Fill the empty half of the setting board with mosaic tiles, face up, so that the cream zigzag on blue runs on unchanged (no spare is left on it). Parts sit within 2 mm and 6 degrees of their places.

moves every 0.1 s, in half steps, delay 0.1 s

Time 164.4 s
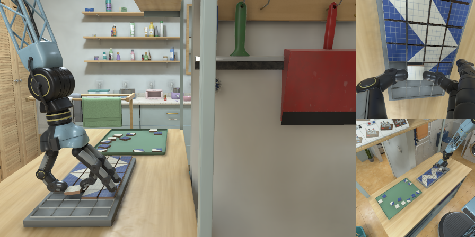C511 R431583436514599500599486502032t500471658i530606671m500526660r470606671e372410446

R498508502
R496516502500502500500t500502499r500501500
R498516502i500501499r500501499
R500510500i500502499r500502499
R500506500i500502498
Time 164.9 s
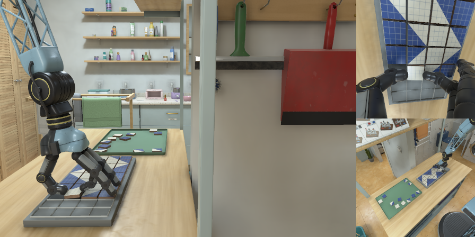C511 R431586436514599500599486501032t500471658i530606670m500526660r470606671e373412446

Ri500502499r500502498
R500502500i500502499r500501499
Rm500496499r500502499
hold
hold
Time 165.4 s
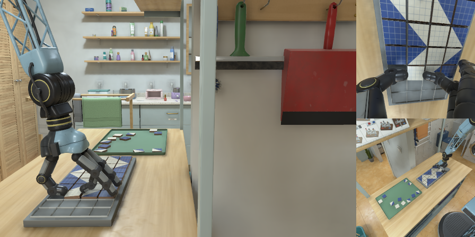C511 R430587436514599500599486501032t500471658i530610669m500526660r470610668e374413446

R500500500500500502500t500501500m500498499
Rt500500501m500500499r500499500
R500500500500500502500t500499500m500501500
R500500500500500502500
R500498500t500498500m500502500
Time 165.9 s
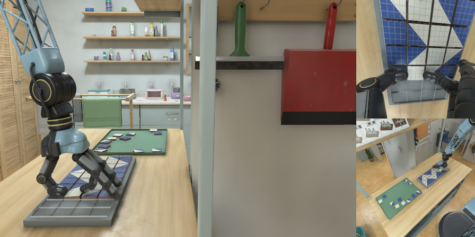C511 R430587436512599500599488501033t500471658i530610669m500527660r470609669e374413447

R500494500t500497500i500507495m500503500r500507495
R500490500t500498500i500511492r500511492
R500486500i500512491r500511492
R502478500i500508493r500508494
R500470504i500505496r500506495
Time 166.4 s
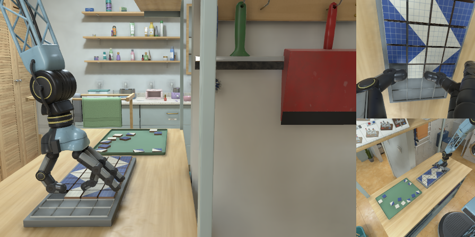C511 R430584436512599500599488501038t500468658i530621660m500530660r470620660e373411447

R497466520500502500500i500503497
R494466540500504502500r500503498
R494470566500506502500
R493476587500508504500
R490482603500510504500
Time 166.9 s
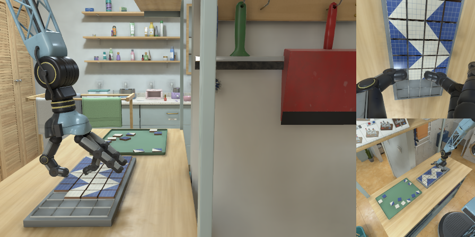C511 R429576449511599500599489497038t500468658i530624657m500530660r470625657e370403459

R488486611500512504500
R486490613500512504500
R488492613500512504500
R489496615500512504500
R487500615500514504500
